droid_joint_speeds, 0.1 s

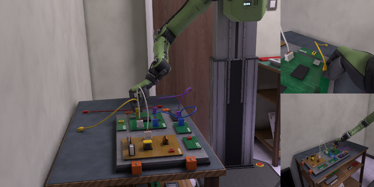R joints -14 48 82 -57 112, 387 -595 840, 34 -9 -94, 2 -99 11, 6, tips 17 32 124, 18 60 126, 7 45 62, -10 43 56. Torso joints 798. Base. Camera 1671 -613 1271, -96 3 -27, 4 100 -5

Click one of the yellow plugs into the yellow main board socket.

[0.03, -0.01, 0.03, -0.10, 0.01, 1.00, 0.000, 0.000, 0.000, 0.000, 0.000, 0.000, 0.000, 0.000, 0.000, 0.000, 0.000, 0.000, 0.000, 0.000, 0.000, 0.00]
